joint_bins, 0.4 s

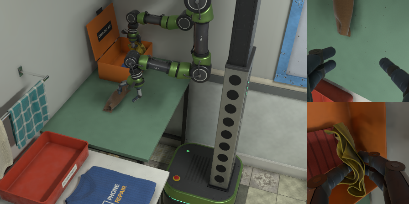R joints 2 20 70 7 -87 91, 592 -302 133, 0 -55 -84, -7 -84 54, 0, tips 0 -10 146, 12 7 147, -12 7 148. L joints 9 -12 111 -2 -113 -10, 418 269 152, 44 0 -90, -90 0 -44, 70, tips 0 44 146, 12 -43 147, -12 -43 147. Torso joints 799. Base. Camera -290 1824 1401, 27 -75 -60, -94 -34 1

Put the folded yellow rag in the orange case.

124 132 111 129 139 130 0 128 128 128 128 128 128 128 128 128 128 128 128 128 128 128 142 128 128 128 128 128 128 128 128 128 128 128 128 128
